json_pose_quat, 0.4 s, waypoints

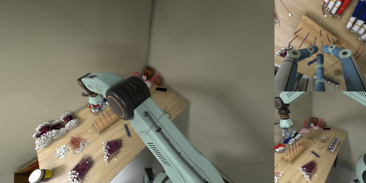R 447 454 177, -1 -1 -100, 68 -74 0, 13, tips 0 -15 147, 13 7 146, -12 7 146. Base. Camera 50 207 796, 65 -3 -76, -5 -100 0
{"arm": {"position": [0.447, 0.454, 0.177], "rotation": [0.002, 0.931, 0.364, -0.007], "gripper": 0.013, "thumb": [0.000, -0.015, 0.147], "index": [0.013, 0.007, 0.146], "middle": [-0.012, 0.007, 0.146]}, "base": [0.000, 0.000, 0.000]}

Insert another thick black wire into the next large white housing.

{"arm": {"position": [0.450, 0.470, 0.163], "rotation": [0.000, 0.945, 0.328, -0.001], "thumb": [0.000, -0.014, 0.147], "index": [0.012, 0.007, 0.146], "middle": [-0.011, 0.006, 0.145]}, "base": [0.001, 0.000, 0.000]}
